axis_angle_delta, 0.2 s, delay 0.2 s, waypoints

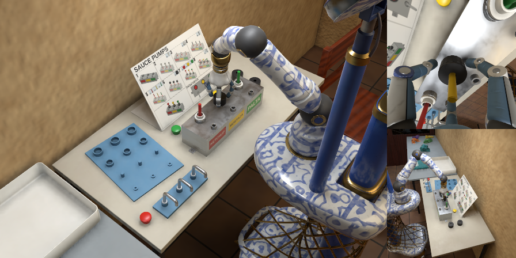R 482 -29 932, 0 0 -100, -100 -5 0, 63, tips 0 -39 147, 36 19 147, -33 20 146. Base. Camera -316 1070 2153, 45 -53 -72, -77 -64 -1

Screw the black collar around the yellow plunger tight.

position: 0.1 0.0 0.0; rotation: 0.00 -0.01 1.00 55.4; gripper: 6.7; thumb: 0.0 -0.3 0.0; index: 0.0 0.1 0.0; middle: -0.1 0.1 0.0
base: 0.0 0.0 0.0
